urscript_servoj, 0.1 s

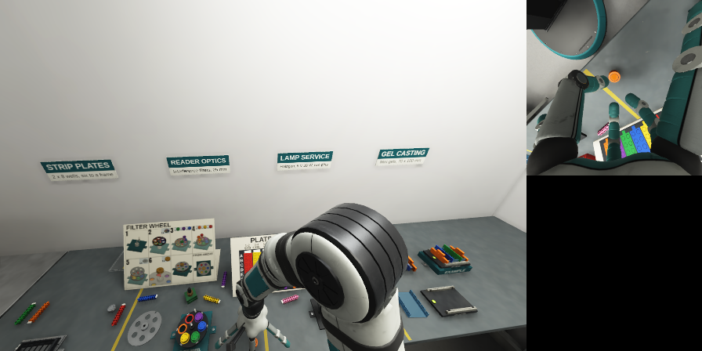R joints -32 15 139 0 26 36, 353 182 938, 0 0 -100, 100 -8 0, 38, tips 0 -27 147, 113 -36 129, 16 22 147, -16 21 147, -113 -37 129. Torso joints 738. Base. Head -6 27. Camera 32 179 1714, 89 -9 -45, -10 -100 0
servoj([-0.5521, 0.2634, 2.4185, 0.0040, 0.4609, 0.6309])
rq_move(195)
set_thumb([0.000, -0.027, 0.147])
set_index([0.113, -0.036, 0.129])
set_middle([0.016, 0.022, 0.147])
set_ring([-0.016, 0.021, 0.147])
set_little([-0.113, -0.037, 0.129])
set_torso([0.738])
set_base([0.000, 0.000, 0.0000])
set_head([-0.0970, 0.4689])

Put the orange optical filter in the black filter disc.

servoj([-0.5535, 0.3043, 2.4122, 0.0039, 0.4269, 0.6319])
set_index([0.113, -0.037, 0.128])
